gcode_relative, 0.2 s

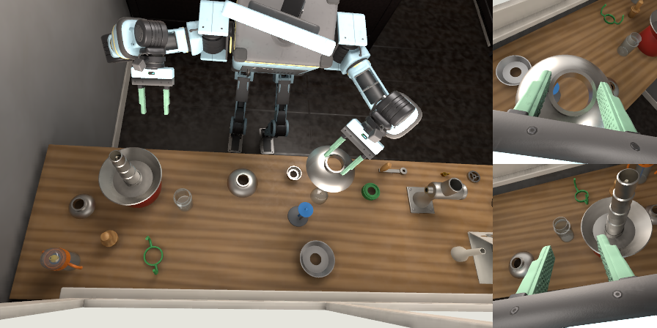R 458 -397 1160, 75 2 -67, 3 -100 0, 55. L 601 134 1176, 50 -57 -66, -75 -66 1, 58. Base. Camera 943 -190 2013, -36 7 -93, -2 100 9

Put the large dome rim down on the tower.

T2 G91 G1 X-10.6 Y-17.9 Z23.4 A0.1 B0.1 C-4.3 S43.0
